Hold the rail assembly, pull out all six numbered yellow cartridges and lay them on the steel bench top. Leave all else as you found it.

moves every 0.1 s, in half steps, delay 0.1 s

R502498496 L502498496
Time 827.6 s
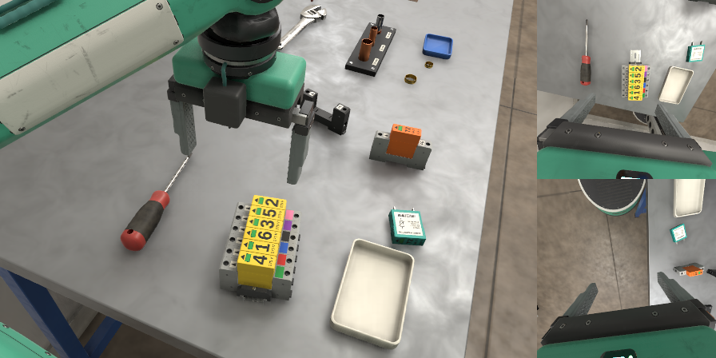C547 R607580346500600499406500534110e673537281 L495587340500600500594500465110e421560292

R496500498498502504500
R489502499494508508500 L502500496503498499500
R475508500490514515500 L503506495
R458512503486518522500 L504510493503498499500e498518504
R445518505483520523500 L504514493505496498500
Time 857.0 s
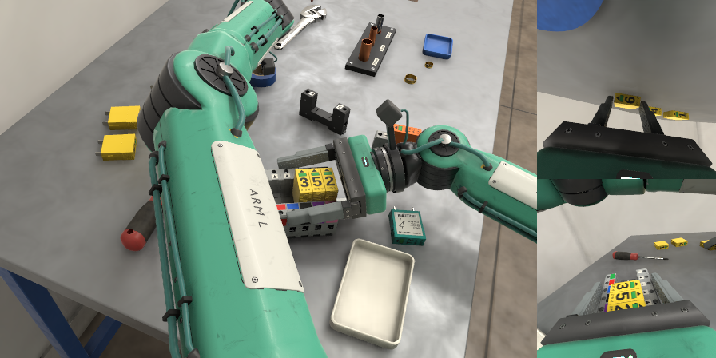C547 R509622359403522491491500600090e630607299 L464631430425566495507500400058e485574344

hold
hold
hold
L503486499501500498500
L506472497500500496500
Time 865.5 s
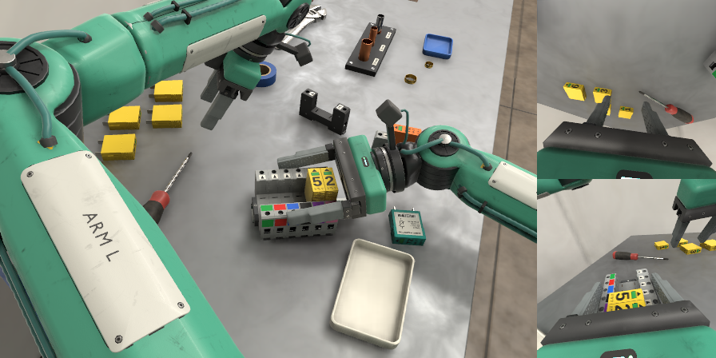C547 R509622359403522491491500600090e630607299 L483617396456590498507501400057e448560325

L575482422500500462500e460508468
L575482422500500462500e466510471
L575482422502498462500
L572484423502498462500
L568492432500500462500
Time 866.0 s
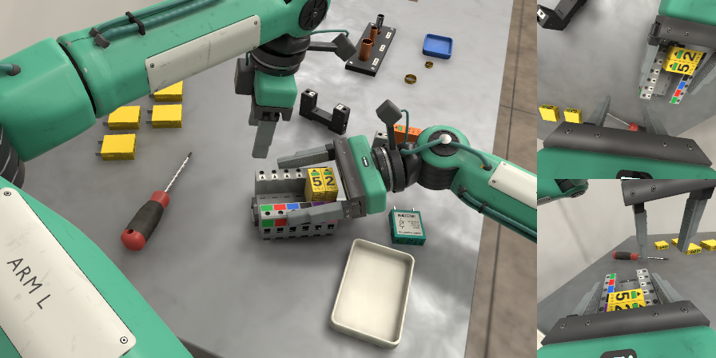C547 R509622359403522491491500600090e630607299 L503612375489599500507501400057e437563315

L562502442500500462500
L551516455500500462500
L539528469502500462500
L526532485501500469500
L516528495501500478500
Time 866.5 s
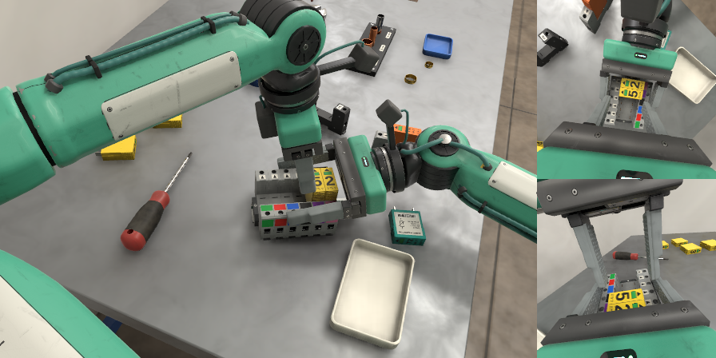C547 R509622359403522491491500600090e630607299 L518614360524597502508501400057e428569307

L508522498500498487500
L505514498
hold
hold
hold
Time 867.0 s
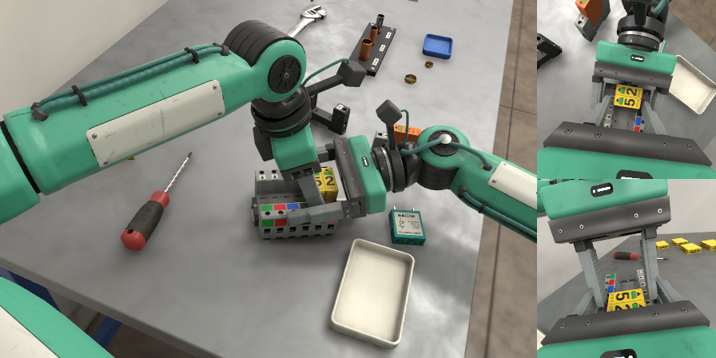C547 R509622359403522491491500600090e630607299 L520619360534594503508500400057e426572304

L500500500500502500460
L500500500500502500460
L500500500500500500460
L500500500500500500490
L500498500500500500490
L500492500499500502490
L500484500
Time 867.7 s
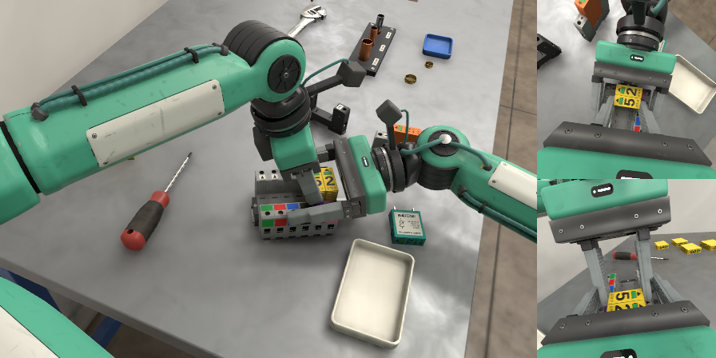C547 R509622359403522491491500600090e630607299 L520619360535594503508500400044e426572304

L500474500
L500462500
L500448500e502484501
R504524497 L501442498e502482501
L500460500
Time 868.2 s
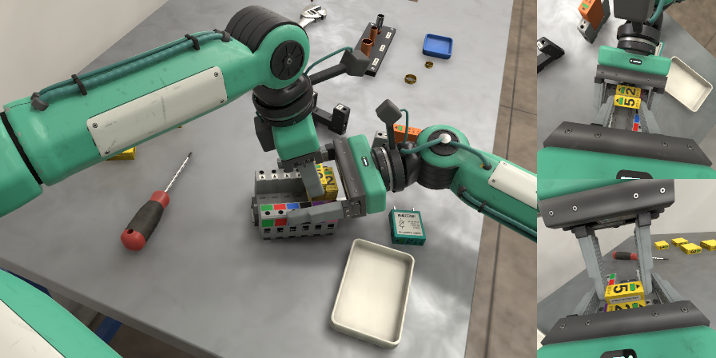C547 R509622359403522491491500600090e630607299 L520613360534594502508499400044e427570305

L500472500500500500500
L501484498
L501494498
hold
hold
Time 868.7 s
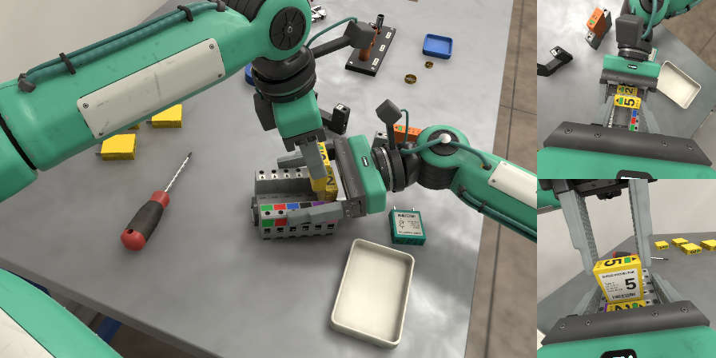C547 R509622359403522491491500600090e630607299 L520606360534594503508500400044e427569305

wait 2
L493488501501500503509
L486478504501500507500
L479478518498500517500
L474484536497500528500
L467492557497500532500
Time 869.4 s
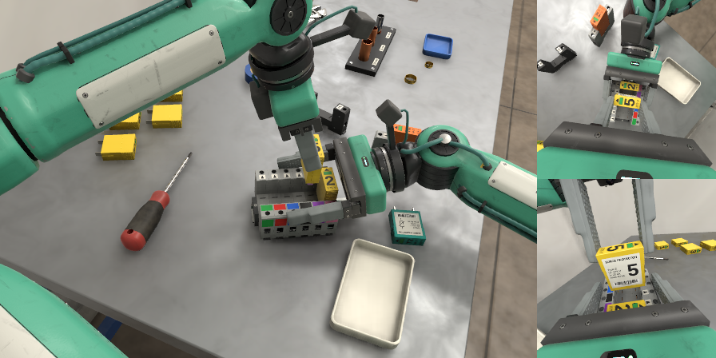C547 R509622359403522491491500600090e630607299 L517603362528596502508500400044e428567306

L463500573498500533500e545470544
L460504580498500533500e552470548
L460504585500500534500e554472547
L460510585500500534500
L460512585500500534500
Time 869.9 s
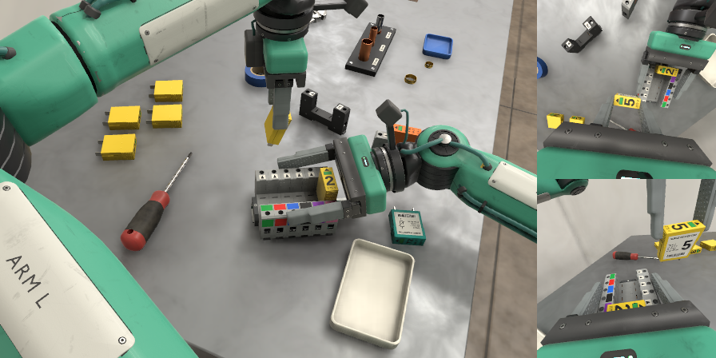C547 R509622359403522491491500600090e630607299 L507603382498600499508499400044e441560319

L459516587500500534500
L457520586500502534500
L457526586498502533500
L459532587498500533500e584498547
L460536585500500534500
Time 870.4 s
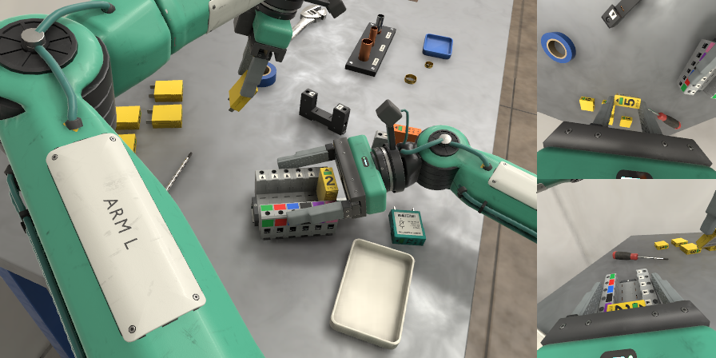C547 R509622359403522491491500600090e630607299 L495608405468595497507499400044e458557331

L460538585502502535500
L463544578500502534500
L468548565499502536500
L476550549499502536500
L482552534500502534500
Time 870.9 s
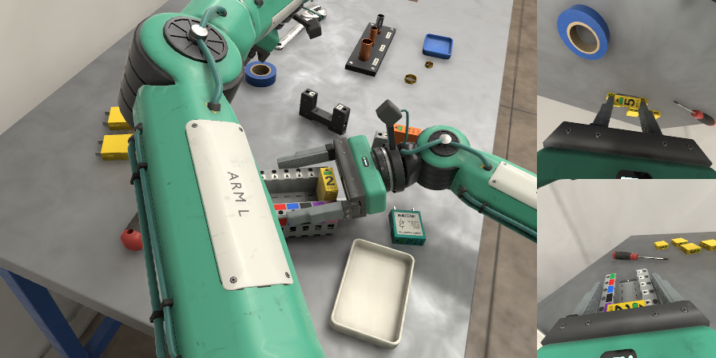C547 R509622359403522491491500600090e630607299 L485620427441580495508499400044e484564343

L491544518499502527500
L497534505500502518500
L500522500502502510500
L498514499501500503513
L499506497500500500500
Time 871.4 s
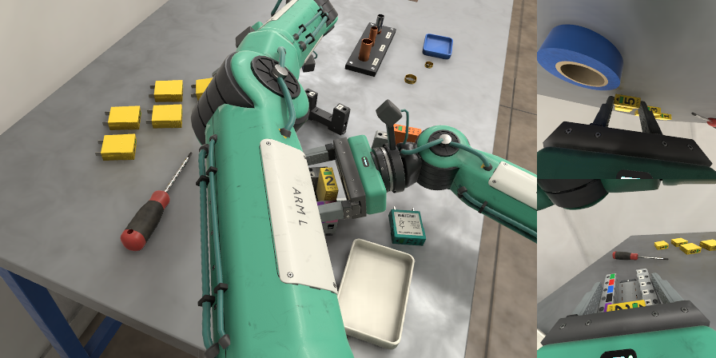C547 R509622359403522491491500600090e630607299 L483630432425566495507500400045e498575346

hold
L501498498
hold
hold
hold
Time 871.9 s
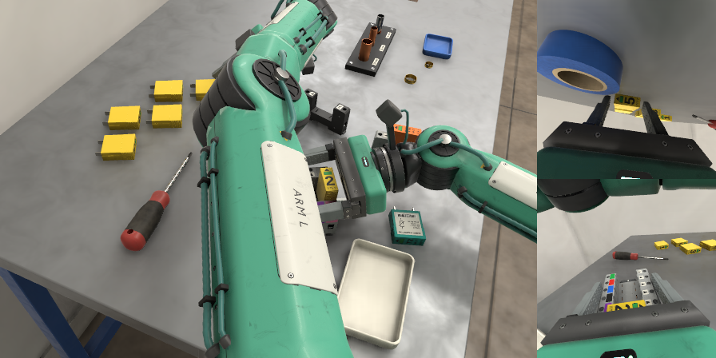C547 R509622359403522491491500600090e630607299 L483631432425566495507500400058e498576347

hold
hold
L500500496
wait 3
L503486499
L505470496500500496500
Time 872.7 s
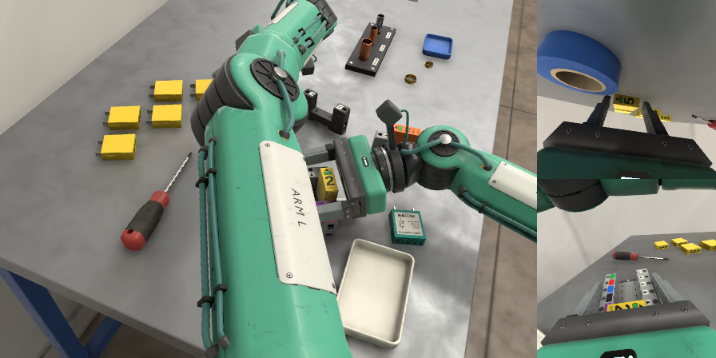C547 R509622359403522491491500600090e630607299 L483631431425566495507500400058e497576347

L507458486501500485500
L511456472501500476500e441448487
L515462451503500470500e418442479
L521470434502498467500e403456469
L525476418500498466500e396472461
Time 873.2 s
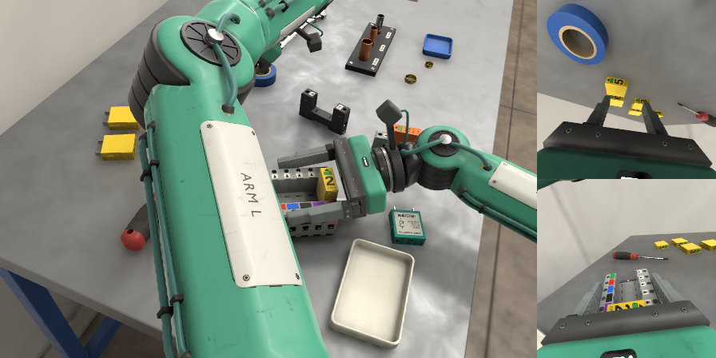C547 R509622359403522491491500600090e630607299 L486620424439579497506501400058e483564343

L528482409500500466500e396482454
L532486406503498465500e402492450
L534486407501498464500e414500452
L538484407500498466500
L544484408500498466500
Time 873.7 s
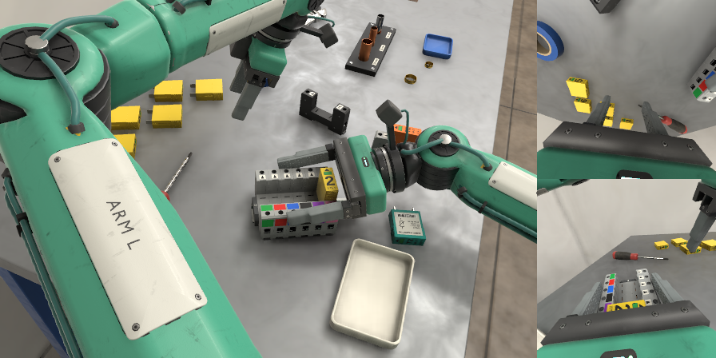C547 R509622359403522491491500600090e630608299 L494615399466594499507501400058e455559330

L550484409500500466500
L555484409501500464500
L562484408501498464500
L563486411500498466500e461510463
L563492420500500466500
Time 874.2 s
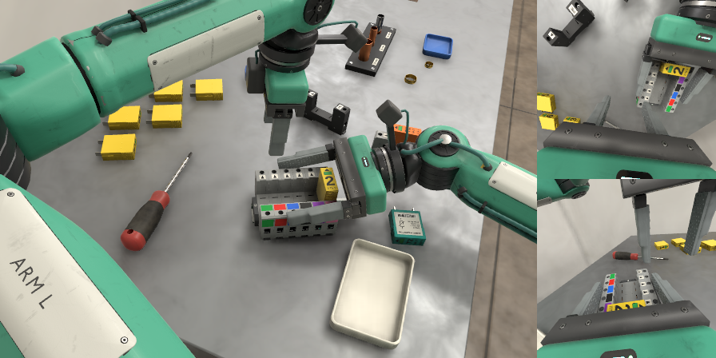C547 R509622359403522491491500600090e630608299 L508611375497600501508501400058e439563317

L561502433500500466500
L555518448500500466500
L546528465500500466500
L533532481502500471500
L522530493501498480500
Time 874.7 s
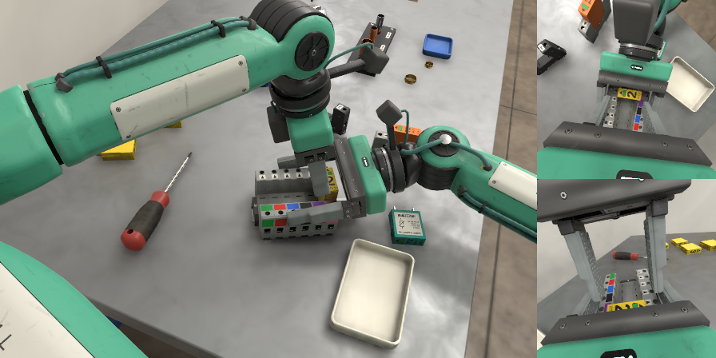C547 R509622359403522491491500600090e630608299 L522614360527596503508500400058e430568309

L513522498499498488500
L507512499
hold
hold
L500500500
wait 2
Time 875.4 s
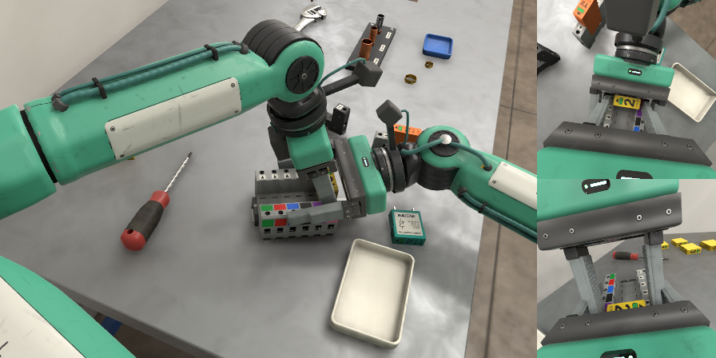C547 R510622359403522491491500600090e630608299 L525619360534594503509500400058e429571307

hold
hold
L502500501
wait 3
L500498500500500500460
L500498500500500500460
L500500500500500500460
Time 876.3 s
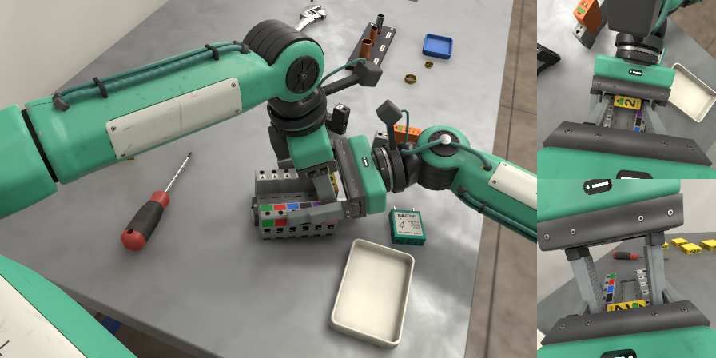C547 R510622359403522491491500600090e630608299 L525619360534594503509500400056e429571307

L500500500500500500490
L500496500500500500490
L500488500500500500490
L500478500
L500468500
L500454500
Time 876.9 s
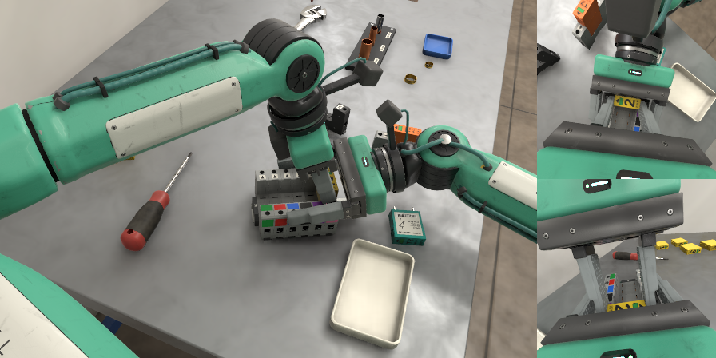C547 R509622359403522491491500600090e630608299 L525619360534594502508499400044e429571307

L502442501
R504518497 L503442499e504484502
R501504498 L500464500e504486502
R501498498 L498476499
hold
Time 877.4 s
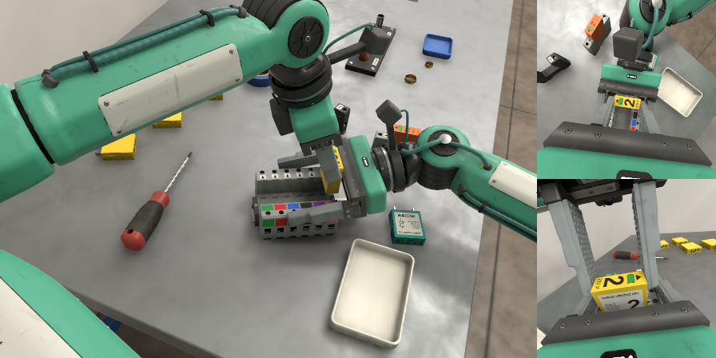C547 R510622359403523491491500600090e630607299 L525608361534594503509500400044e429568308

hold
L502498496
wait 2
L502500496
hold
L502498496
hold
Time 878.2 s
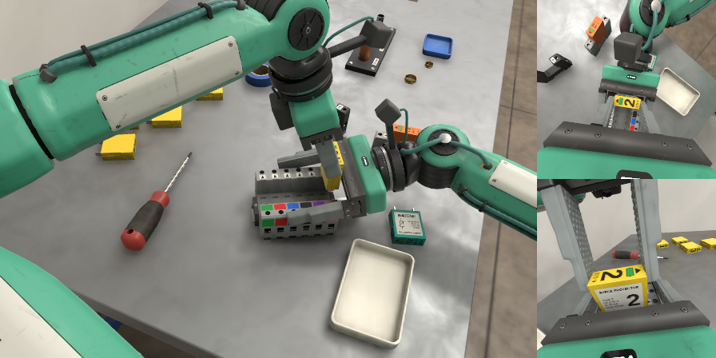C547 R510622359403524491491500600090e631607300 L525606360534594503509500400044e429568308

L502498496
hold
R502498496501500498509 L499496497502500501509
L494488499501500503500
L488478501500500509500
L477476513499502520500
L469480529497502530500
